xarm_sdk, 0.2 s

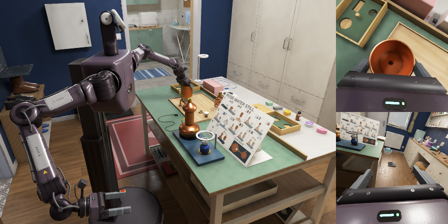R 227 -538 965, 90 40 -18, 44 -84 32, 110. L 393 796 907, 31 48 -82, 83 -55 0, 98. Base. Camera 475 -1133 1634, -12 89 -45, 99 12 -3
right.set_servo_cartesian([226.5, -538.2, 965.4, 119.0, -68.4, 86.8])
right.set_gripper_position(850)
left.set_servo_cartesian([393.3, 795.7, 907.0, -179.7, -34.6, 56.3])
left.set_gripper_position(759)
base.move(0.0, 0.0, 0.0)

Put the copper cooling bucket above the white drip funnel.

right.set_servo_cartesian([226.0, -539.4, 964.5, 118.9, -68.4, 87.0])
left.set_servo_cartesian([413.6, 764.7, 946.8, -180.1, -35.0, 52.5])
left.set_gripper_position(680)
base.move(-0.1, 0.1, 0.0)
